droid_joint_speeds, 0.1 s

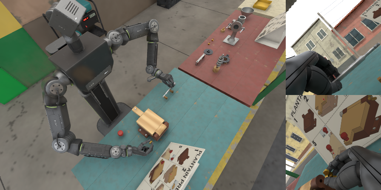R joints 24 38 -47 86 138 -13 5, 558 -80 70, 12 99 -2, 96 -12 -26, 7, tips 13 28 105, 20 47 105, 5 48 105, -9 36 47, -18 35 42. L joints 48 80 -107 120 112 64 -43, 439 324 75, 76 -4 -64, -64 3 -77, 5, tips 13 -29 104, 19 -46 105, 4 -46 105, -8 -33 49, -18 -34 44. Torso joints 778. Base. Camera 721 -224 923, -40 37 -84, 77 63 -9

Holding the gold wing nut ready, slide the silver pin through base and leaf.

[-0.01, 0.00, 0.00, 0.01, 0.00, 0.00, 0.00, 1.00, 0.000, 0.000, 0.000, 0.000, 0.000, 0.000, 0.000, 0.000, 0.000, 0.000, 0.000, 0.000, 0.000, 0.000, 0.000, -0.01, 0.00, 0.00, 0.01, 0.00, 0.01, 0.00, 1.00, 0.000, 0.000, 0.000, 0.000, 0.000, 0.000, 0.000, 0.000, 0.000, 0.000, 0.000, 0.000, 0.000, 0.000, 0.000, 0.001, 0.000, 0.000, 0.00]
